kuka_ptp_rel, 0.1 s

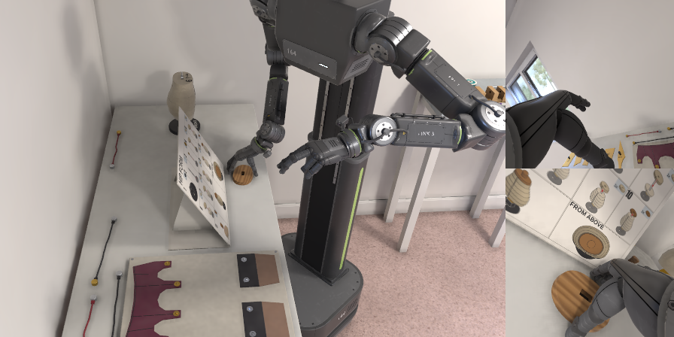R joints -38 18 -29 93 -52 -57 119, 149 -222 14, 5 4 -100, 62 -79 0, 81, tips 12 -11 103, 18 89 104, 4 89 105, -11 91 102, -24 88 86. L joints -20 66 11 133 39 -28 41, 470 262 463, 50 -35 -79, -81 14 -57, 81, tips 13 10 103, 20 -89 104, 5 -89 105, -8 -33 56, -18 -33 50. Torso joints 922. Base. Camera 1168 784 1124, -58 -54 -60, -70 71 4

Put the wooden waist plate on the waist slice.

R: PTP_REL {A1 0.03, A2 -0.06, A3 -0.02, A4 -0.12, A5 -0.07, A6 0.04, A7 0.07}
L: PTP_REL {A1 0.08, A2 -0.01, A3 -0.07, A4 0.00, A5 -0.03, A6 -0.04, A7 0.02}
